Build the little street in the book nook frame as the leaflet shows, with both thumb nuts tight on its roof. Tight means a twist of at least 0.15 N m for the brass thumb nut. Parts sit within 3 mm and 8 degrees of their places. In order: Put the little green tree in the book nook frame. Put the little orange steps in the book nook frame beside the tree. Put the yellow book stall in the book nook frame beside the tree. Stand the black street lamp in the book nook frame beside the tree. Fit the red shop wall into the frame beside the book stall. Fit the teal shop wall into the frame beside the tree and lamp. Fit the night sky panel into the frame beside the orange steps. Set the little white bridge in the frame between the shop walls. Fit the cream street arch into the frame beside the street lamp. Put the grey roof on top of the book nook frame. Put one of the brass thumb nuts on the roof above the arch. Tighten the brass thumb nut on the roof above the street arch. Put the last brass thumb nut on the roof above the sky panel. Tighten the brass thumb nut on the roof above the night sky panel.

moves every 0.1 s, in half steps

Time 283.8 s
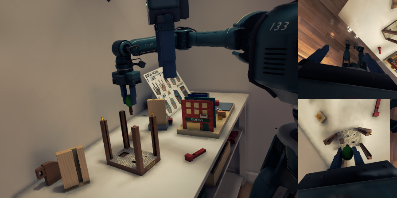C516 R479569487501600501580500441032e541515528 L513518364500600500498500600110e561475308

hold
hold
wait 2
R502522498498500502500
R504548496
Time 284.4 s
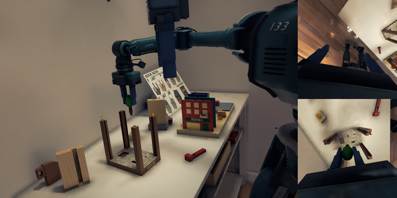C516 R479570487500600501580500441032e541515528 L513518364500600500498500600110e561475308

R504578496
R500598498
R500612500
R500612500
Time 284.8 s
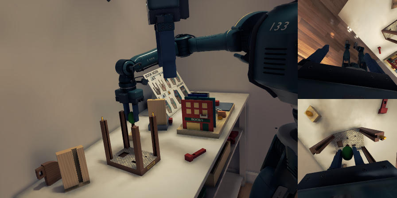C516 R479590486500600501580500441032e541523527 L513518364500600500498500600110e561475308

R500602500
R500590500
R500566500
R500544500
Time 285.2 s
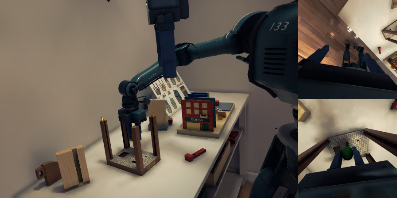C516 R479609486500600501580500441032e540531524 L513518364500600500498500600110e561475308

R500522500
R502512500e500498500
R500504500
hold
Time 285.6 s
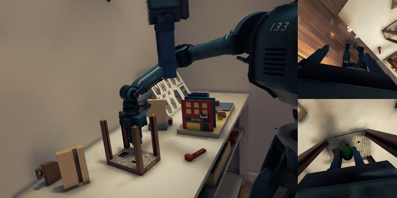C516 R480613486500600501580501441032e539532524 L513518364500600500498500600110e561475308

hold
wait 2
R498500500
R498502500500502500500
hold
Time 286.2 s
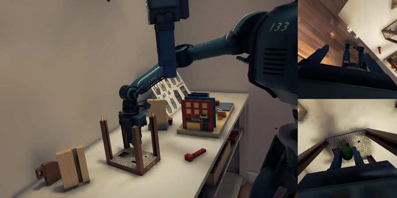C516 R479613486500600501580500440032e539532523 L513518364500600500498500600110e561475308

R500502500
R500506500
R500510500
R500514500
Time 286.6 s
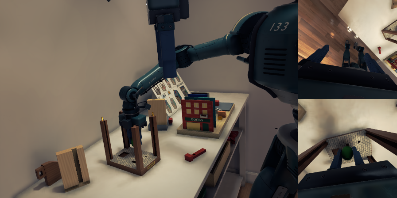C516 R479614486500600500580500440032e539533523 L513518364500600500498500600110e561475308

R500514500
R500514500
R498512500
hold
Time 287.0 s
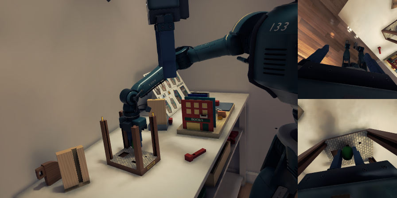C516 R479617486500600501580500440032e539534522 L513518364500600500498500600110e561475308

hold
hold
R500502500500500500513
hold
hold
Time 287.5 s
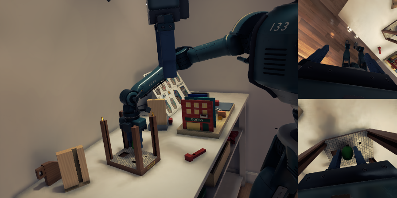C516 R479617486500600501580500440042e539535522 L513518364500600500498500600110e561475308

R500500500
R500490500
R500476500
R500452500
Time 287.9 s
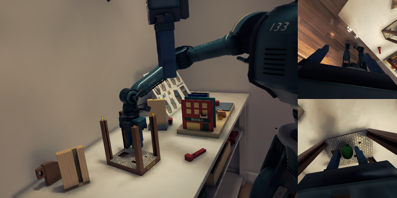C516 R479616486500600501580500440045e539534523 L513518364500600500498500600110e561475308

R500424500
R502400504500496500500
R510384510500490500500
R527392533502474500500
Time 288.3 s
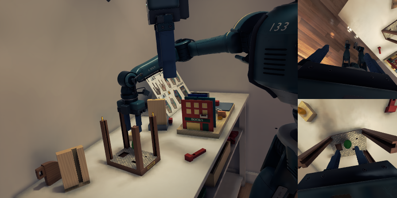C516 R480595487500600500582501443045e541525527 L512518364500600500498500600110e561475308

R553418563504448498500
R574452586504428496500
R584476596504418496500
R590492598504414498500
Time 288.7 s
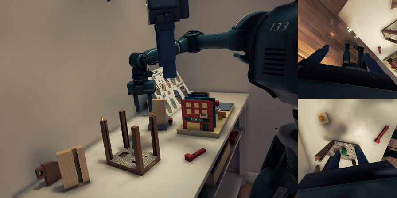C516 R492583501500600503598501478045e557520541 L513518364500600500498500600110e561475308

R592494596504414500500
R594494592506412500500
R596494588506412500500
R598496586504412502500
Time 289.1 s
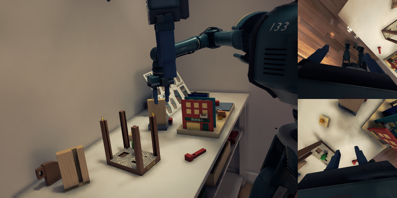C516 R514581523496600506588501548045e584519551 L513518364500600500498500600110e561475308

R600494582504414502500e646496509
R602494580504414504500e646502495 Le500504500
R604492576504412504500e647500479
R606494570502412504500e639498467
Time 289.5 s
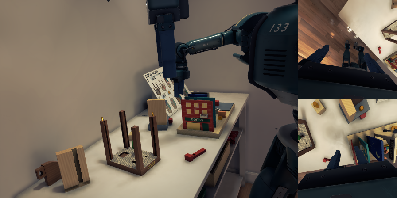C516 R536580540489599504543501590045e615518550 L513517364500600500498500600110e561476308

R607494566502414504500e627498457
R605494562500414504500e611506451
R605494560500416504500e595508448
R607496556500416504500e583502448
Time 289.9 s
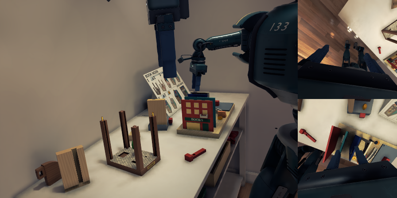C516 R559579553486599496482501598045e640519539 L513518364500600500498500600110e561475308

R607494552500416506500e565504451
R607496548498414504500e553506457
R609510546498414504500e539508465
R605534544498418504500e529510473
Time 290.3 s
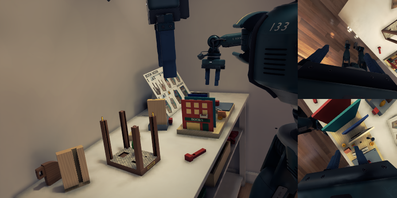C516 R582579563487598487429500570045e652520530 L513518364500600500498500600110e561475308

R575574530498442502500e510520488
R540608515500468500500e496534500
R512618506500486500500e486534510
R502608502e480514518
